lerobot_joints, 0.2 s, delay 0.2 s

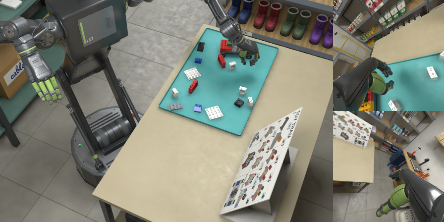R joints 6 114 31 118 -73 79 -142, 368 -325 1263, 0 0 -100, 100 0 0, 96, tips 15 -12 123, 21 106 124, 4 106 125, -13 107 122, -28 104 102. L joints 48 81 -62 95 45 -67 80, 448 563 913, -1 0 -100, -57 -82 0, 16, tips 16 -34 123, 24 -64 125, 7 -65 124, -10 -40 65, -21 -39 59. Torso joints 457. Base. Camera 1391 -532 2323, -52 34 -78, 58 81 -3
{"right_j1.pos": 6.2, "right_j2.pos": 113.9, "right_j3.pos": 31.1, "right_j4.pos": 117.6, "right_j5.pos": -72.6, "right_j6.pos": 79.0, "right_j7.pos": -141.6, "right_grip.pos": 100, "right_thumb_x.pos": 15.0, "right_thumb_y.pos": -12.1, "right_thumb_z.pos": 123.1, "right_index_x.pos": 21.1, "right_index_y.pos": 105.7, "right_index_z.pos": 124.2, "right_middle_x.pos": 4.0, "right_middle_y.pos": 106.3, "right_middle_z.pos": 125.3, "right_ring_x.pos": -12.5, "right_ring_y.pos": 106.7, "right_ring_z.pos": 121.6, "right_little_x.pos": -28.1, "right_little_y.pos": 104.4, "right_little_z.pos": 102.2, "left_j1.pos": 47.8, "left_j2.pos": 81.0, "left_j3.pos": -61.9, "left_j4.pos": 95.0, "left_j5.pos": 45.0, "left_j6.pos": -67.4, "left_j7.pos": 80.4, "left_grip.pos": 16, "left_thumb_x.pos": 15.6, "left_thumb_y.pos": -34.0, "left_thumb_z.pos": 123.0, "left_index_x.pos": 23.7, "left_index_y.pos": -63.8, "left_index_z.pos": 124.7, "left_middle_x.pos": 6.5, "left_middle_y.pos": -65.2, "left_middle_z.pos": 124.3, "left_ring_x.pos": -9.8, "left_ring_y.pos": -40.1, "left_ring_z.pos": 64.6, "left_little_x.pos": -21.2, "left_little_y.pos": -39.2, "left_little_z.pos": 58.6, "t1.pos": 457.4, "forward.pos": 0.0, "left.pos": 0.0, "turn_left.pos": 0.0}

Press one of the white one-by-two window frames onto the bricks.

{"right_j1.pos": 6.2, "right_j2.pos": 114.1, "right_j3.pos": 31.2, "right_j4.pos": 117.3, "right_j5.pos": -72.4, "right_j6.pos": 79.0, "right_j7.pos": -141.7, "right_grip.pos": 100, "right_thumb_x.pos": 14.9, "right_thumb_y.pos": -12.0, "right_thumb_z.pos": 123.1, "right_index_x.pos": 21.1, "right_index_y.pos": 105.6, "right_index_z.pos": 124.2, "right_middle_x.pos": 3.9, "right_middle_y.pos": 106.3, "right_middle_z.pos": 125.3, "right_ring_x.pos": -12.6, "right_ring_y.pos": 106.7, "right_ring_z.pos": 121.6, "right_little_x.pos": -28.2, "right_little_y.pos": 104.3, "right_little_z.pos": 102.2, "left_j1.pos": 56.9, "left_j2.pos": 61.3, "left_j3.pos": -63.3, "left_j4.pos": 82.4, "left_j5.pos": 38.4, "left_j6.pos": -78.9, "left_j7.pos": 82.5, "left_grip.pos": 24, "left_thumb_x.pos": 15.2, "left_thumb_y.pos": -27.7, "left_thumb_z.pos": 124.3, "left_index_x.pos": 23.8, "left_index_y.pos": -65.4, "left_index_z.pos": 125.2, "left_middle_x.pos": 6.5, "left_middle_y.pos": -65.5, "left_middle_z.pos": 125.3, "left_ring_x.pos": -9.8, "left_ring_y.pos": -40.1, "left_ring_z.pos": 66.6, "left_little_x.pos": -21.1, "left_little_y.pos": -38.7, "left_little_z.pos": 59.8, "t1.pos": 456.0, "forward.pos": -0.1, "left.pos": -0.1, "turn_left.pos": 0.0}
